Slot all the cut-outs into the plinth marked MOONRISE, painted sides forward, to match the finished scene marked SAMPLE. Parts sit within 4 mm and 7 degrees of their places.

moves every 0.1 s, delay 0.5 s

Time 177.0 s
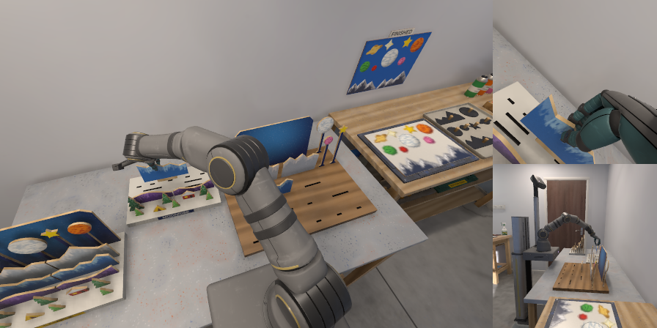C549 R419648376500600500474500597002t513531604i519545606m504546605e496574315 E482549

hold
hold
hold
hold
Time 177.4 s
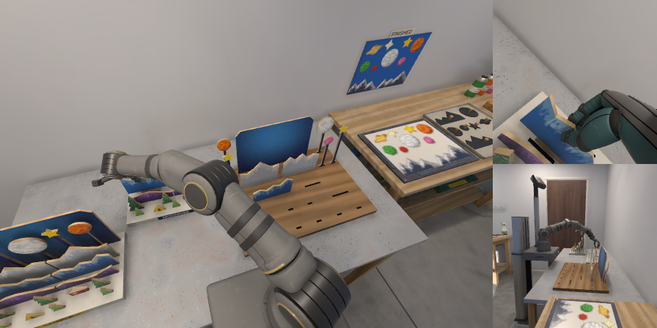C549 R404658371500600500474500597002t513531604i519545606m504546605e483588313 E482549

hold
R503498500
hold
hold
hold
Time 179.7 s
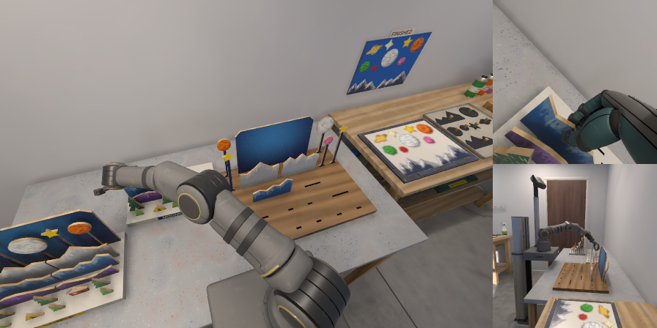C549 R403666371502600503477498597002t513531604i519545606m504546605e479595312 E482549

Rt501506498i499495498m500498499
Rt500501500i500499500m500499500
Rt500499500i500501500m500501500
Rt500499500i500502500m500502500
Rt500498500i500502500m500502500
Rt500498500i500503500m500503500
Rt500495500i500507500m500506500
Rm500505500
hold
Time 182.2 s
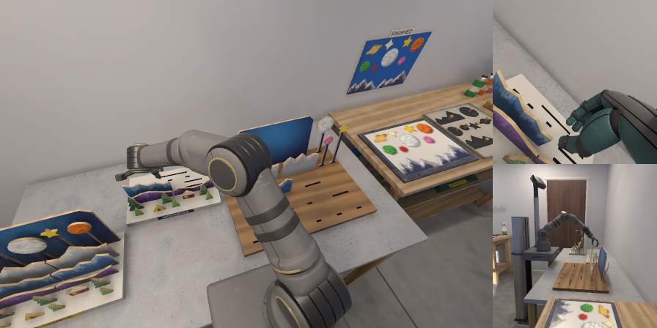C549 R428649371501600503475498597017t513524605i518554606m504554605e498568311 E482549

R563506489498498500500
R563508494498498500500
R563508505499498500500
R561508513499498500500
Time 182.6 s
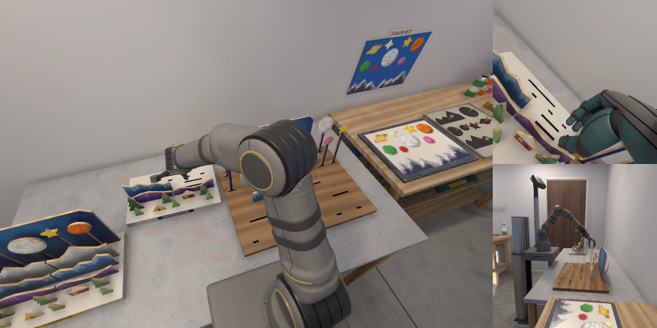C549 R452647368500600502474498596017t513524605i518554606m504554605e511556302 E482549

R558508516e519500507
R555509516499499500500e525502511
R556511513e528503511
R559513509e526505509
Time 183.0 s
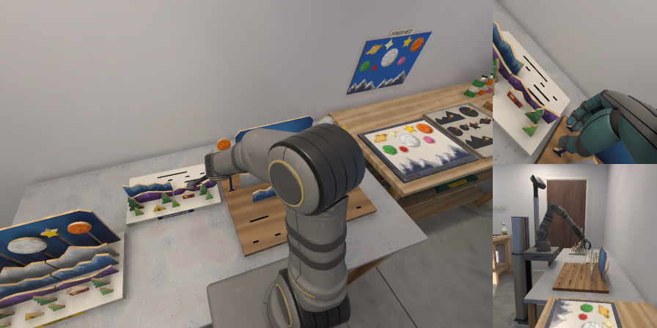C549 R475649363500600501471499596017t513524605i518554606m504554605e519550292 E482549

R559514505e522505507
R555515502
R541514501
R525513500
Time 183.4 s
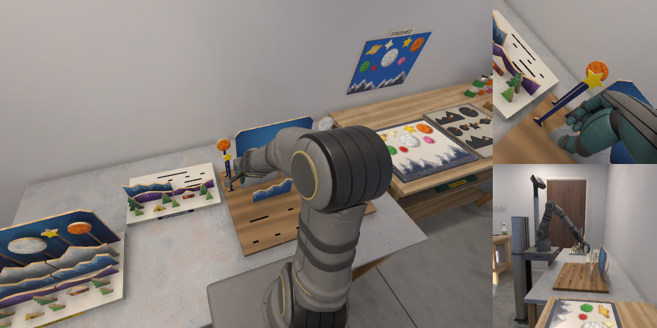C549 R497653368500600500469500595017t513524605i518554606m504554605e526550293 E482549

R511508500
hold
hold
hold
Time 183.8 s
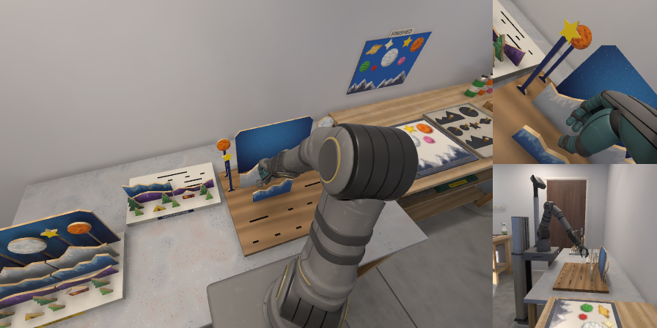C549 R518658370499600500469500595017t513524605i518554606m504554605e535551296 E482549

R500500501
R500501501
R499509501
R499518500
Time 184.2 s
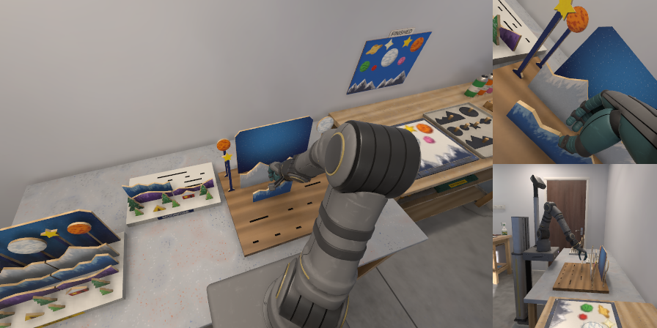C549 R525661370500600500469500595017t513524605i518554606m504554605e537552298 E482549

R499524500
R501523500
R501516501
hold
hold
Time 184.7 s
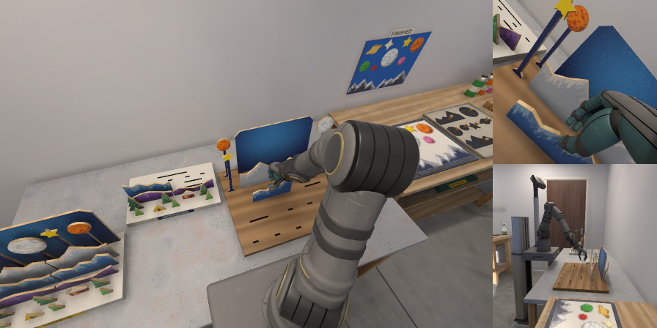C549 R525662370500600500469500595017t513524605i518554606m504554605e537553299 E482549

Rt500503500i500497500m500498500
Rt500506500i500494500m500495500
Rt500506500i500494500
Rt500506500i500493500m500495500
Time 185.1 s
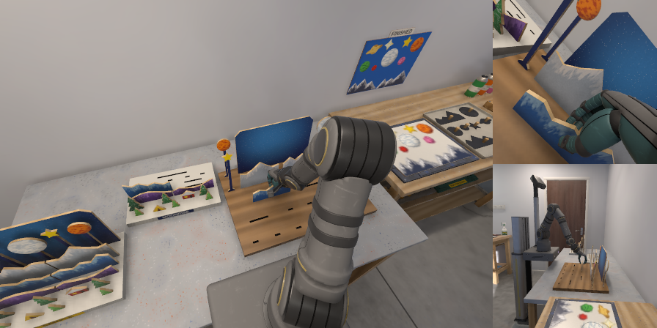C549 R525670370499600500469500595017t513524605i518554606m504554605e536556306 E482549

Rt500506500i500493500m500495500
Rt500504500m500495500
Rt500501499i500498499m500495500
Rt500507498i500495498m500499499
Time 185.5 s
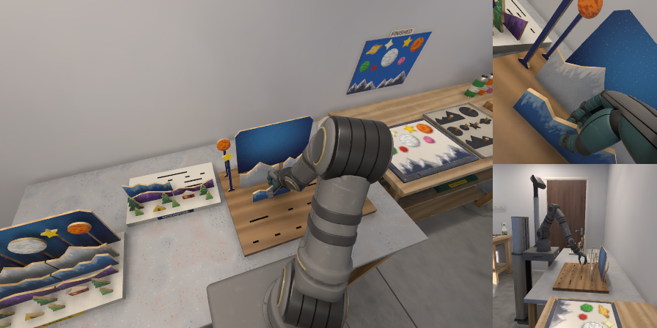C549 R525671370500600500469500595012t513527605i518551606m504552605e536557306 E482549

Rt501512496i499493497m500499498
R500500500t501513496i499492498
hold
Rm500497499
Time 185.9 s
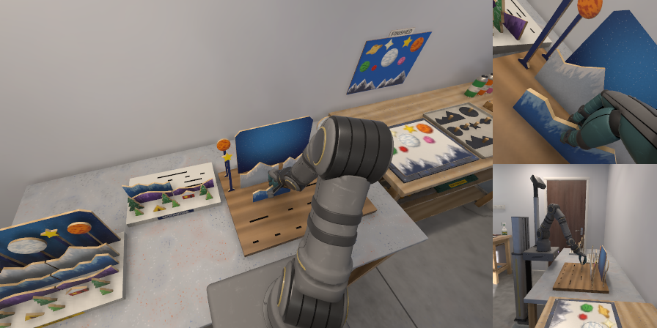C549 R525671370500600500469500595003t513531606i518546607m504547606e536557306 E482549

hold
hold
R500499500
R500493500
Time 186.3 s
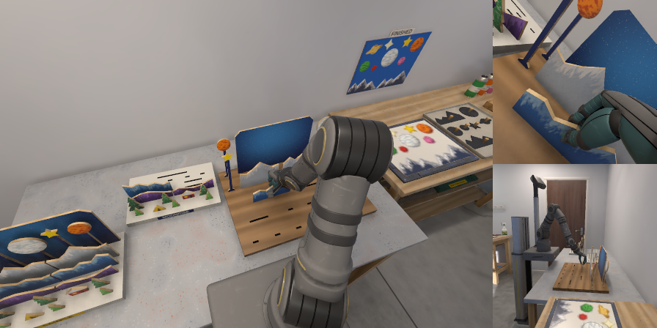C549 R525671370500600500469500595002t513532605i518546606m504547605e536557306 E482549

R499484501
R493476502
R484472503
R470471503500501500500
R457471503
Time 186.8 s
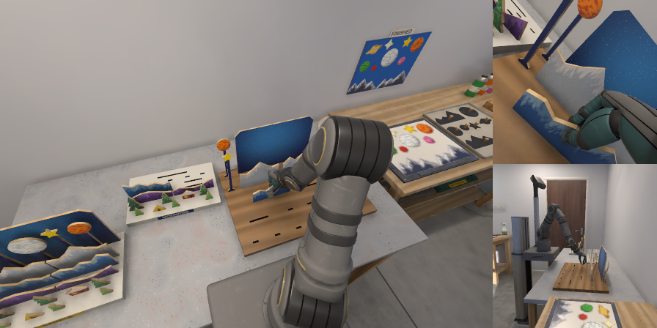C549 R525670370500600500469500595002t512531605i518545606m504546605e536556306 E482549

R447473499500502500500
R444476496
R443480492500502500500e472494487
R443483490e473495489
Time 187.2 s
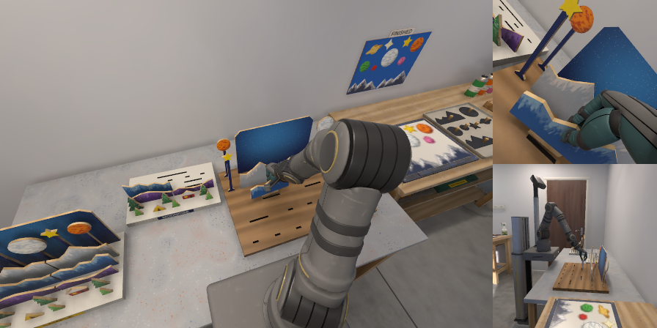C549 R521662371500600500469500595002t512531605i518545606m504546605e536553300 E482549

R441484488e478497492
R442486488500501500500e485500498
R442489492
R441491497500501501500
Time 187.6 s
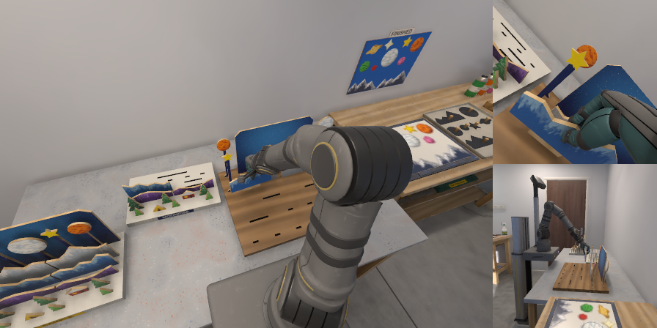C549 R502652370500600500471500596002t512531605i518545606m504546605e532550294 E482549

R443494508500501501500
R446497519
R454506531
R462515537
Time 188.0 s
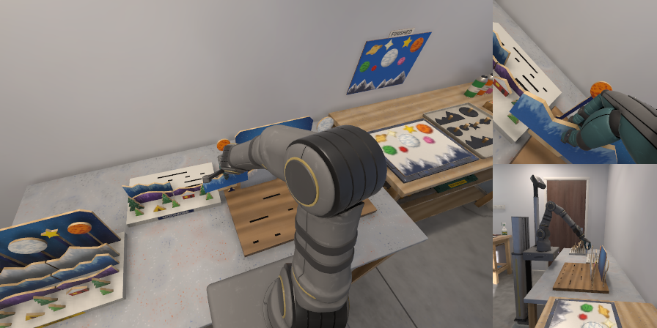C549 R480647366500600500473500596002t512531605i518545606m504546605e523549291 E482549

R474529535
R484540527
R492541517e483526522
R498534508e488519514
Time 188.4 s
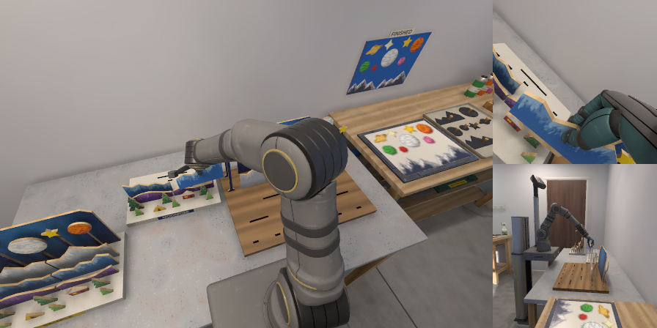C549 R459645370500600500474500597002t512531605i518545606m504547605e517553299 E482549

R501520503
R502509500
R501502500
hold
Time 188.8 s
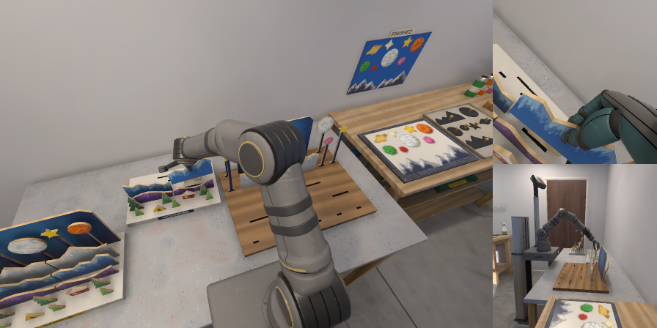C549 R449656381500600500474500597002t512531605i518545606m504547605e509564313 E482549

hold
hold
R500501501501503501500
R500503501502505502500t503511496
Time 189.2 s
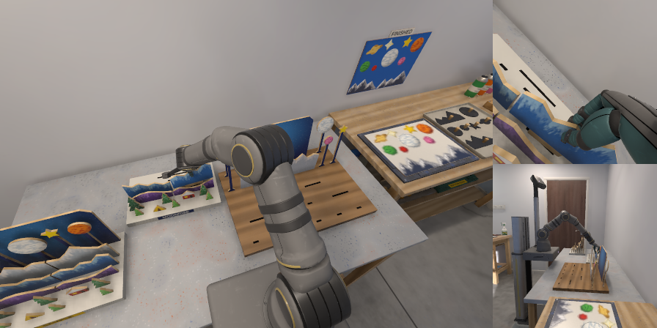C549 R448663382500600500474500597002t512531605i518545606m504547605e506569317 E482549

R499505501503506503500
R499505500502505502500
R499506500
R500506501
R501506500
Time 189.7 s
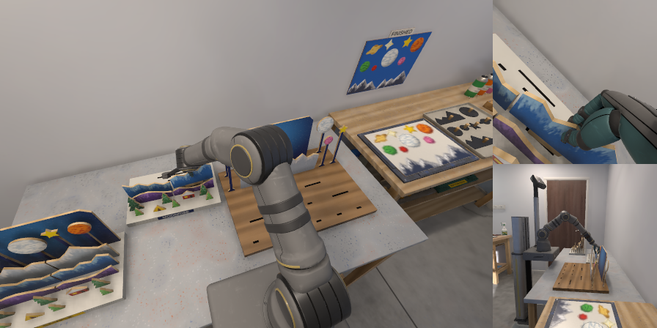C549 R448664383499600501476499597002t512531605i518545606m504547605e505569317 E482549

R501506500
R501507500
R500499500
hold
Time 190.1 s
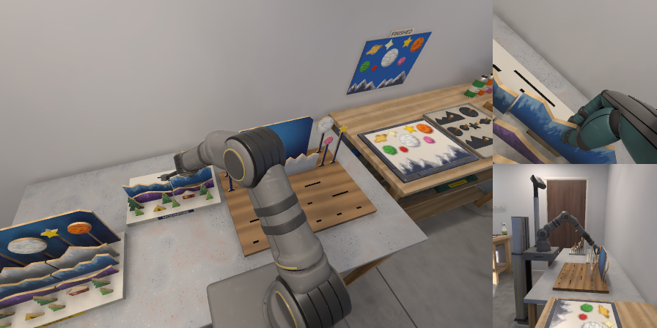C549 R448666383497600503481496598002t513531605i518545606m504546605e503570316 E482549

hold
hold
hold
hold
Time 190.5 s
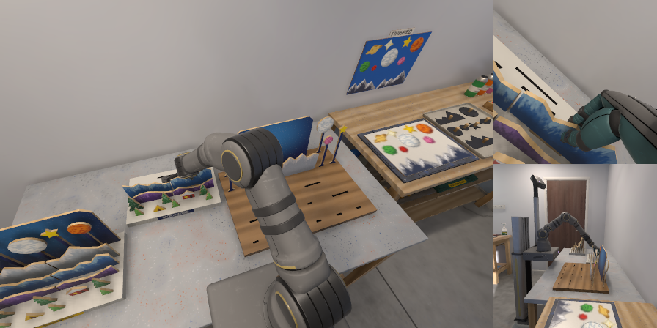C549 R448668383497600503481496598002t513531605i518545606m504546605e502571316 E482549

hold
R501502500
R501504500
R501506500
R501506500501499499500
R500505500
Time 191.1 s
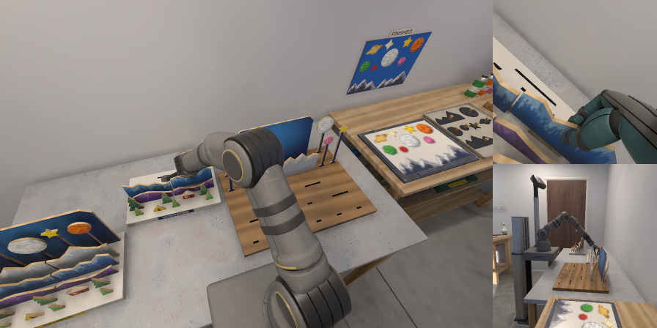C549 R448667383497600503481496598002t513531605i518545606m504546605e502571316 E482549

hold
hold
hold
hold
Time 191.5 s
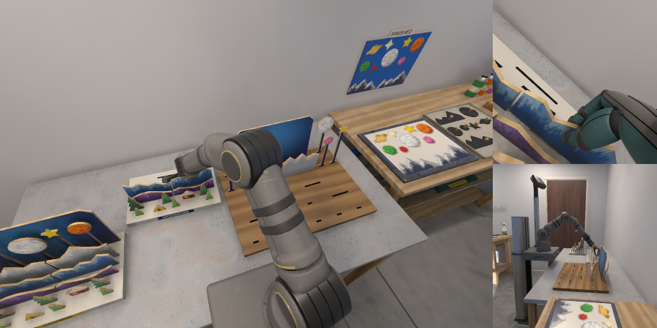C549 R448669383497600503481496598002t513531605i518545606m504546605e502571316 E482549

hold
hold
R501501501
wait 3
Rt501506499i500496499m500498499
Rt499500500i500501500m500499500
Rt500499500m500501500
Rt500499499i500502500m500502500
Rt501499499i500503500m500503500
Rt501498499i500505500m500504500
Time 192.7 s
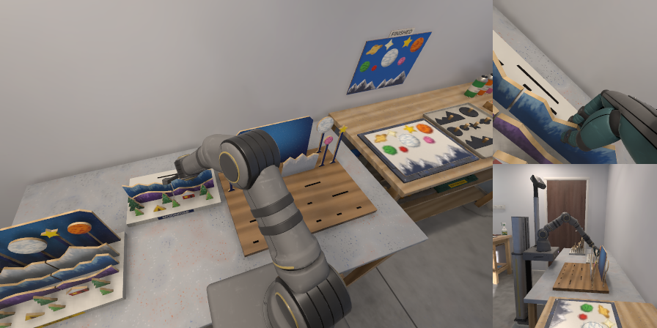C549 R448670383498600504480495598002t513531605i518545606m504546605e501572317 E482549

Rt501494500i500515500m500507500
Rt500494500i500516499m500505500
R500499500t500497500i500508498
Rt500501500i500501499
